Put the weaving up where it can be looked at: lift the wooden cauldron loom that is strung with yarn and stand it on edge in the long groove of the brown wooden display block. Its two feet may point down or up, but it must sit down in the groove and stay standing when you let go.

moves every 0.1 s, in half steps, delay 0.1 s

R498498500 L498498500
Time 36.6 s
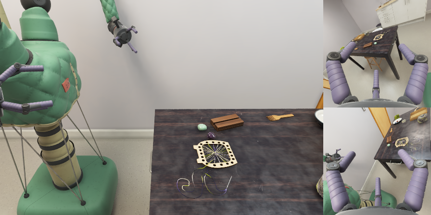C534 R433561359581519555556499417102e370469354 L460578509547511413412496452102e406487569

R498500500 L498500500
R498508500e500512500 L498508500e502512500
R498520500e500524500 L498520500e500524498
R498534502e500540500 L498536502e500540500
R498548502e500552500 L498548502e500552500
R498560502e502564498 L498560502e502564502
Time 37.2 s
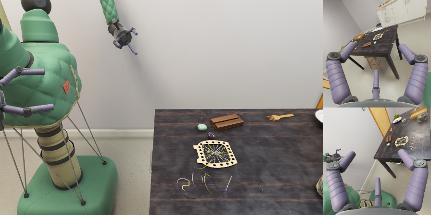C534 R433565359581519555556498417102e370473354 L460582509547511413412496452102e406492569

R498572502e504574492 L498572500e506574504
R498570500e504570492 L498570500e506572504
R498562500e502564494 L498562500e504566502
R498556500e500558498 L498556500e502560500
R496554500e500558502 L498554500e500558500
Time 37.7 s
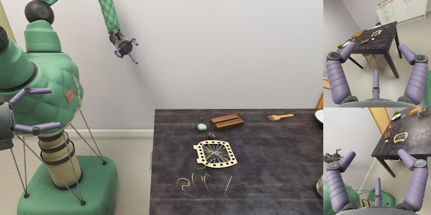C534 R433578359581519555557498418102e371486353 L461595509547511413412496452102e407505569

R498558500e500562500 L498558500e500562500
R498560500e500564500 L498560502e500564500
R498560500e500564500 L498560500e500564500
R498560502e500564500 L498562502e500566500
R498560502e500564500 L498562500e502566500
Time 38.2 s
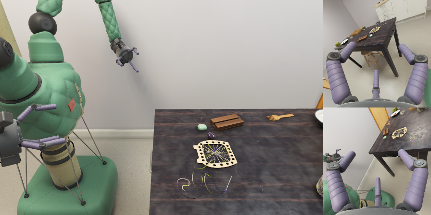C534 R433590359581519555556499417102e370498353 L460607509547511413412496452102e407518569

R498562502e500564500 L498562500e502566500
R498560500e500564500 L498560500e500564500
R498560500e500564500 L500560500e500564500
R498560500e500564500 L498560500e500564500
R498556500e500562502 L498556502e500562500
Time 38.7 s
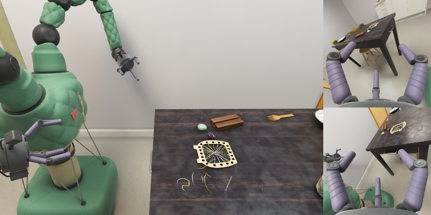C534 R433603359581519555556498417102e370511353 L460619509547511413412496452102e407530569

R498548500e498554508 L498548502e496552498
R498534500e498542508 L498534502e496542496
R498520502 L498520500
hold
hold
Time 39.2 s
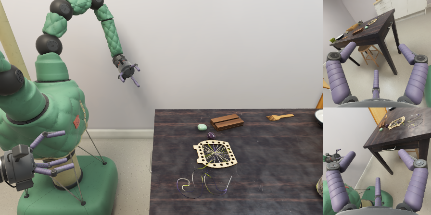C534 R433611359581519555556499417102e370518355 L460627509547511413412496452102e406537569

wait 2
R498498500
hold
R500498502498500500488
R517496513488494506500
R539496531475486515500
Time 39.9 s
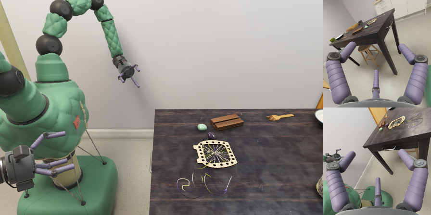C534 R434611359581520555557498418101e370518355 L460628509547511413412496452102e406537569

R570494555457474524500
R597496576441462530483
R617494592433456533500
R630494599431452529477
R638492603435452520500
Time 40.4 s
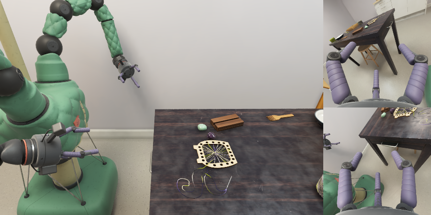C534 R449611371563550560574486434073e376507368 L460628509547511413412496452102e406537569

R642494605440452514477
R646494607446454506500
R646496609452456500477
R646498611456458492500
R648500613457458486478
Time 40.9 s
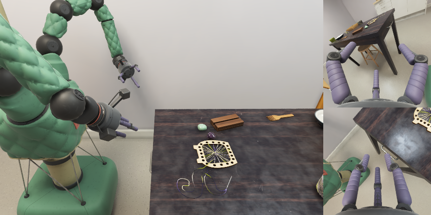C534 R477611392540576552591474469031e391506375 L460628509547511413412496452102e406537569

R648504613459460482500
R648508611459462478477
R648510611457462474500
R650514608453462470500
R652518606447462466500
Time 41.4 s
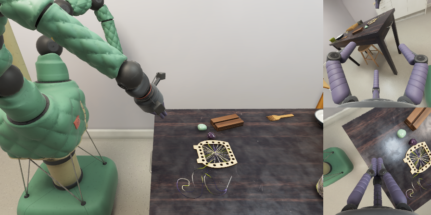C534 R506613413537584539591458504002e413513385 L460628509547511413412496452102e406537569

R652524604443462464500
R646528597439462464500
R637532587437464464500
R623536571443472470500
R606540554453480476500
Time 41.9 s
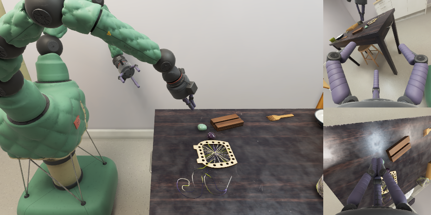C534 R534618432549586516574449544002e432525403 L460628509547511413412496452102e406537569

R583540535469488483500
R561538518482494491500
R536528507
hold
R506506498
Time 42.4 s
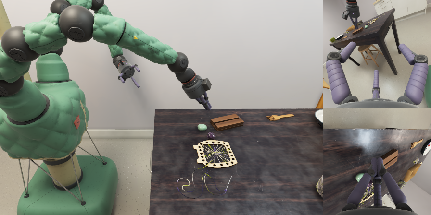C534 R548625438555583505566452558002e440535411 L460628510547511413412496452102e406537569

hold
hold
L500496498
hold
hold
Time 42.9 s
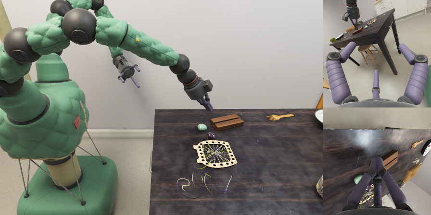C534 R549625438556583505566452558002e440536411 L461628509547511413412496452102e406537569

hold
R496496496
hold
R496494496
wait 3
R498512494
R500528490502502498500
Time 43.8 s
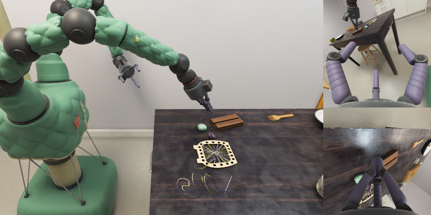C534 R549625438556583505566452558002e440535411 L461628509547511413412496452102e406537569

R501538484
R505538480
R507526476
R507514474
R505504472
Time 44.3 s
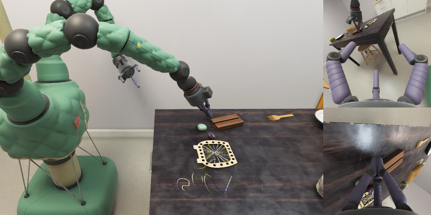C534 R550632434556583505567452557002e442539409 L461628509547511413412496452102e406537569

R501500470
R499498468
R499498470
R501496474
R501496478
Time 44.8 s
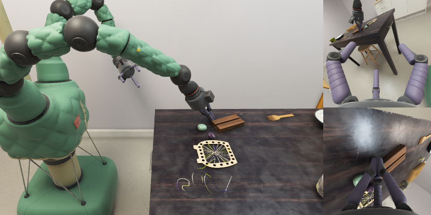C534 R551632429556583505566451557002e442540406 L461628509547511413412496452102e406537569

hold
hold
hold
hold
hold
hold
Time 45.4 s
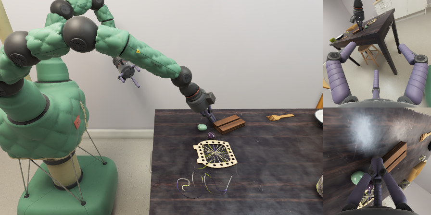C534 R551632427556583505567452557002e442540406 L461628509547511413412496452102e406537569

hold
R498496500
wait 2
R496476500498500500500
R494454498496502500535
R493428482494502500500
R490416458492502500500
R491422426490502500500
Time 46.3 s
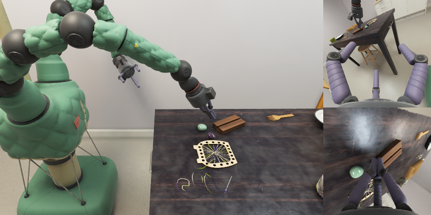C534 R550624425556583502567453558005e439535405 L460628510547511413412496452102e406537569

R492434398490504500500
R491454378488504500500
R493470368490504500500
R493486366490502500500
R493502366490502500500
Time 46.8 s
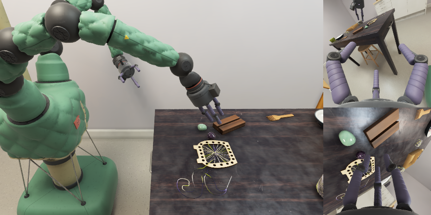C534 R549615403556583495568457559037e435530396 L460628509547511413412496452102e406537569

R493520376490502498500
R494534388490504498500
R493548416
R494556444
R495554472
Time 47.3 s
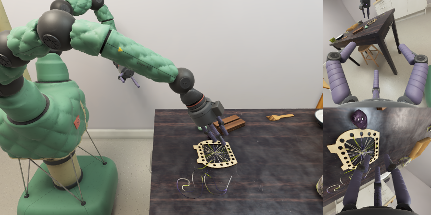C534 R548623383556582490569460560037e435534388 L461628509547511413412496452102e406537569

R498544488
R498530496
R498522498
R492514500
R486508501
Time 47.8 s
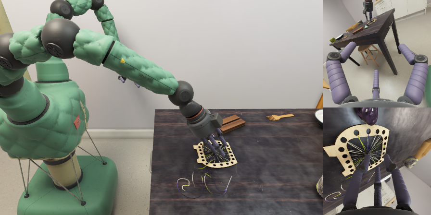C534 R548629382557582489569460561037e436538388 L461628509547511413412496452102e406537569

R472502503
R458500504
R448498504
R444498504
R442498504
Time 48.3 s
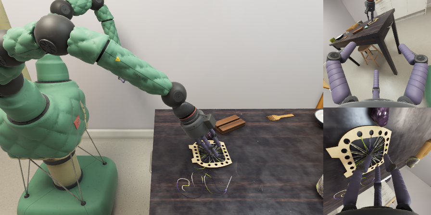C534 R540630383557582489569460561036e432534387 L460628509547511413412496452102e406537569

R446496506500500502500
R458484508502500512500
R472472511503500524500
R485464521508500544500
R485468535510500560500
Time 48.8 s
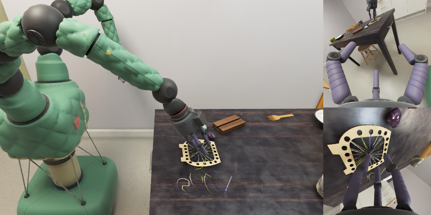C534 R534626384545589490574469559037e429529387 L460628509547511413412496452102e406537569

R484474553515500572500
R481478569517498573500
R481484575514498564500
R483490573512498548500
R484494561507500530500
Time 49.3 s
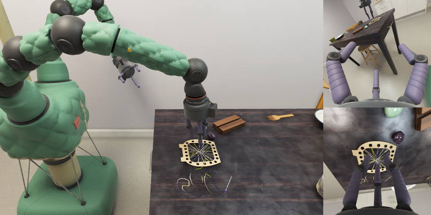C534 R531624395507600498581495558037e442539395 L461628509547511413412496452102e406537569

R490496544
R493498526
hold
R498498504500500502500
R498498500
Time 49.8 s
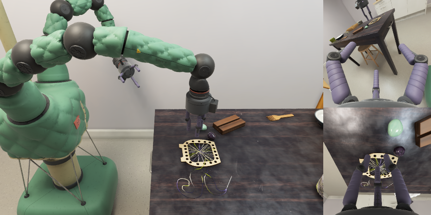C534 R530624401500600500581500558037e444542399 L460628509547511413412496452102e406537569

hold
hold
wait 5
R500510498500502498500
R502524496
R504538494500504498500
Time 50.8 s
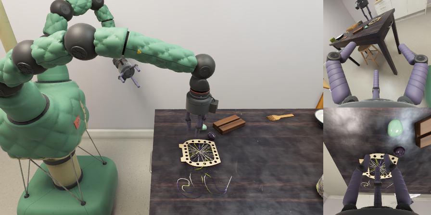C534 R530625401500600500582500558037e445543399 L460628509547511413412496452102e406537569

R504542496
R502538498
R500530500
R498522498
R498514498500502500492
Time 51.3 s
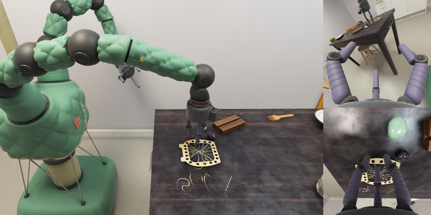C534 R531632401500600500582500557037e446547398 L461628509547511413412496452102e406537569

R498510498
R498506498
hold
hold
R498500500500500500490
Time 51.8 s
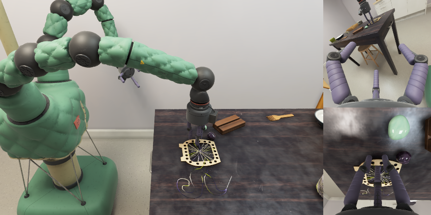C534 R531634400500600500583500556029e447548398 L460628509547511413412496452102e406537569

R498498500500500500490
R498498500500500500490
hold
R498494500
R496484500
R496470500
R498456498
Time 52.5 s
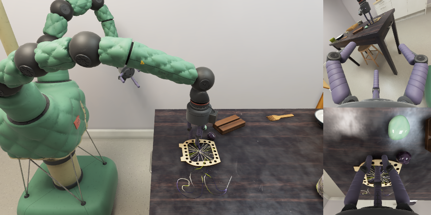C534 R531633401500600500583500556027e446547398 L461628509547511413412496452102e406537569

R498450498
R498454498
R498466500
R498478500
hold
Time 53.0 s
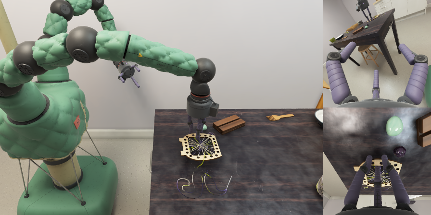C534 R531626400500600500583500556027e445544399 L460628509547511413412496452102e406537569

hold
hold
hold
R500486500490484494500
R506474502476466489500
R512458508457440484500
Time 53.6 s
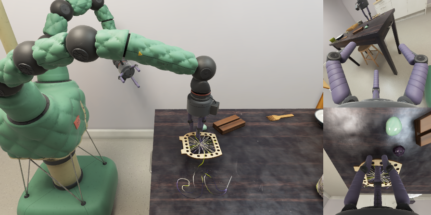C534 R531624401502600496579501561027e444542400 L461628509547511413412496452102e406537569

R520446511441424482500
R529442517428410489500
R535440523416404495500
R541446528408402505500
R545450532404406514500
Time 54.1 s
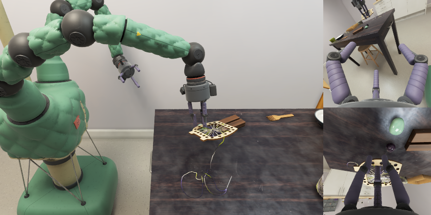C534 R537614404522588458535533588027e441535410 L461628509547511413412496452102e406537569

R547458536399412522500
R549466536395420530500
R547474538389428536500
R545482536387438540500
R539490533387450542500
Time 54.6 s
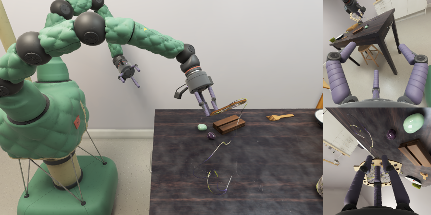C534 R546608411541552425481585549027e446544425 L461628510547511413412496452102e406537569

R533498529391462542500
R525506523403474540500
R521514519417484533500
R515522513441492522500
R508528508462496513500
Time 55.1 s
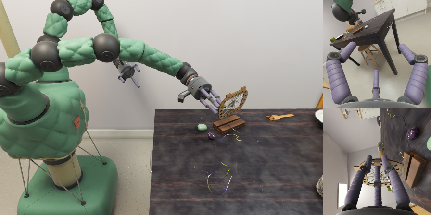C534 R552610416548512413454588486027e451564435 L461628510547511413412496452102e406537569

R502522504
hold
R498502498
hold
hold
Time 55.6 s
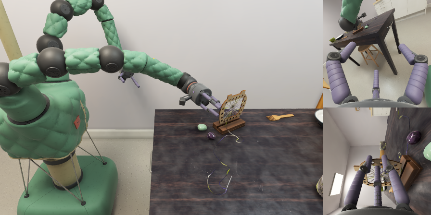C534 R553613417549506413452585479027e451570437 L460628509547511413412496452102e406537569

hold
hold
hold
hold
R498496496
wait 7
R496498498
R496500498
R496502500
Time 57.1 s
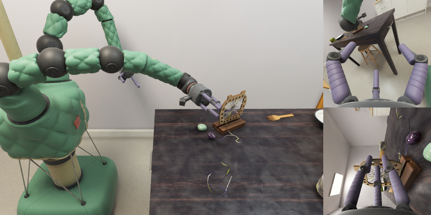C534 R553613416549506413452585479027e451570437 L461628509547511413412496452102e406537569

R498504500
R498506500498502500500
R498508498
R498510498
R498510498500500500500
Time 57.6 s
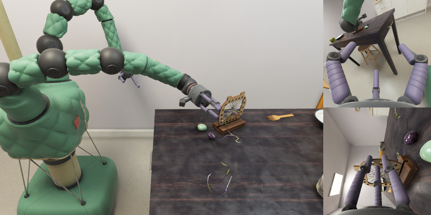C534 R553615417548505412452585479027e452573437 L461628510547511413412496452102e406537569

R496512500
R496512500
R496510502
R496508500
R498506498502500502500
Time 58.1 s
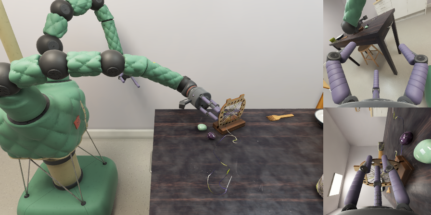C534 R553618417548506413451585479027e452575438 L461628509547511413412496452102e406537569

R500504496508500504500
hold
R498502498500498500500
R496502502492498496500
R494502504488498492500
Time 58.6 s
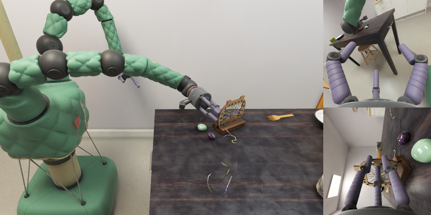C534 R553618417548508413451585480027e452575438 L460628509547511413412496452102e406537569

R494502504488500494500
hold
hold
hold
hold
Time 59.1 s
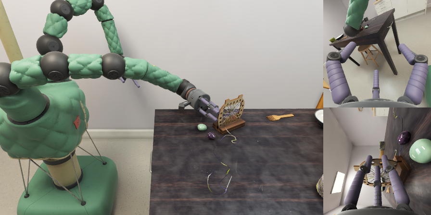C534 R552619418549501413454585475027e452578439 L461628510547511413412496452102e406537569

R496498498500500500510
R496498498500500500506
hold
hold
hold
hold
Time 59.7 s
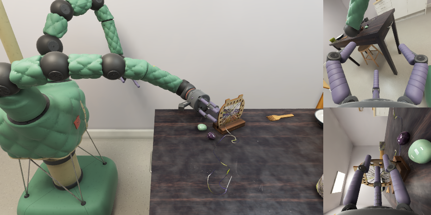C534 R552619418549501413454585475033e452578439 L461628509547511413412496452102e406537569

hold
R498494500
R494494504
R490494512
R485494521
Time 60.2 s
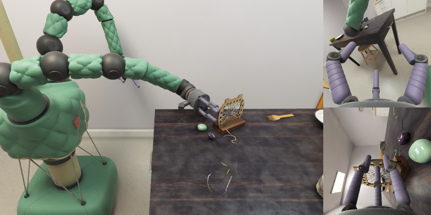C534 R552619418549501413454585475034e452577439 L461628509547511413412496452102e406537569

R479496533
R474492543508500504512
R468484553520500511500
R464468559535500519537
R460448562543502524500
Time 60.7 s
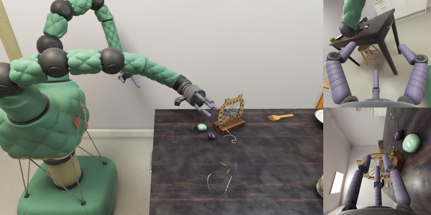C534 R547616428549513414449584484052e450570442 L461628510547511413412496452102e406537569

R462432559547502526500
R466420553547502526500
R474418541549500526500
R481424529549500526500
R487440519543500522500
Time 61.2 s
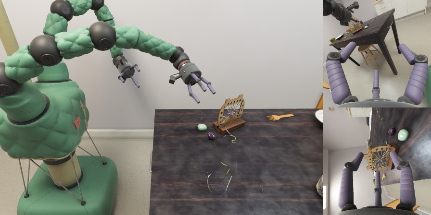C534 R541602437543547423435575509070e444547442 L460628509547511413412496452102e406537569

R492462510529500515500
hold
R498490500506500504500
hold
hold
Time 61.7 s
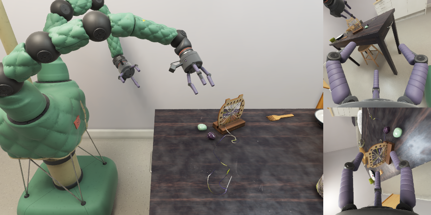C534 R541599439540556428431570516070e443542441 L461628510547511413412496452102e406537569

hold
R498498498
hold
hold
hold
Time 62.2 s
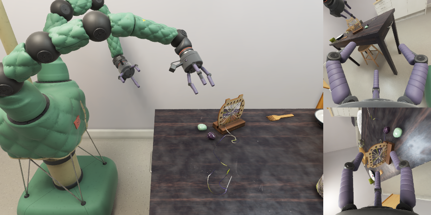C534 R541599439540556428431570516070e443542441 L461628509547511413412496452102e406537569

hold
hold
hold
hold
hold
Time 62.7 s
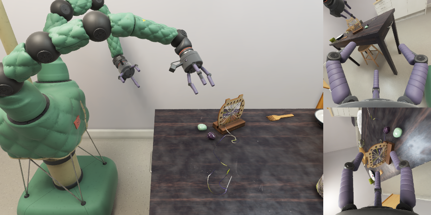C534 R541599439540556428431570516070e443542441 L461628509547511413412496452102e406537569

done
